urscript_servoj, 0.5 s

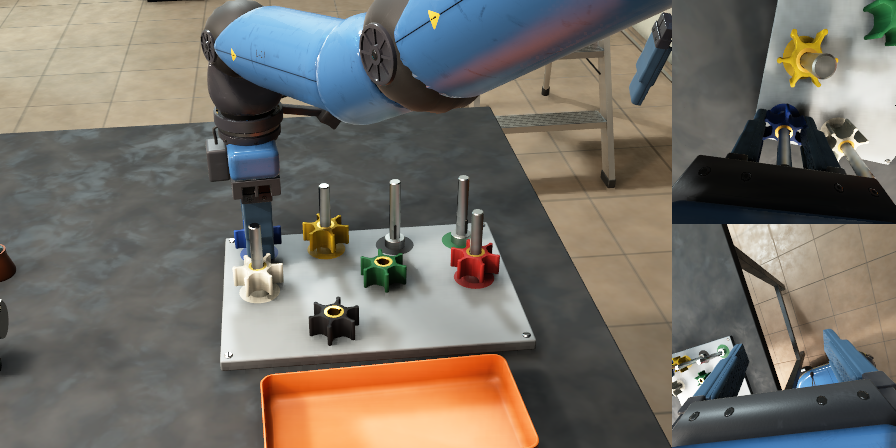R joints -20 22 100 0 -102 -144, 583 -37 172, 32 11 -94, -25 -95 -20, 94. L joints 19 47 33 0 -80 68, 644 414 35, 0 0 -100, -100 5 0, 44. Torso joints 703. Camera -226 497 571, 84 -16 -52, -21 -98 -3
servoj([-0.3423, 0.3804, 1.7505, -0.0009, -1.7824, -2.5107]) # right
rq_move(0) # right
servoj([0.3370, 0.8268, 0.5740, -0.0014, -1.4022, 1.1849]) # left
rq_move(136) # left
set_torso([0.703])

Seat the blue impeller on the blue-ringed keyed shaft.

servoj([-0.3421, 0.3797, 1.7514, -0.0005, -1.7825, -2.5107]) # right
servoj([0.3370, 0.8281, 0.5713, -0.0013, -1.4012, 1.1850]) # left
rq_move(88) # left
